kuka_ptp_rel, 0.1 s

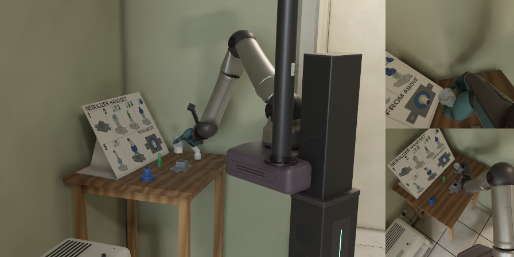R joints 19 59 12 98 14 -44 53, 709 -109 90, 79 32 -52, 38 -93 0, 21, tips 15 22 124, 15 72 125, 6 44 65, -10 41 58, -22 41 53. Torso joints 707. Camera -920 1175 589, 75 -63 -21, -64 -77 1

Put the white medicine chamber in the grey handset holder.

PTP_REL {A1 3.82, A2 -0.62, A3 1.62, A4 1.67, A5 -10.26, A6 0.89, A7 2.73}
GRIP(6.2)
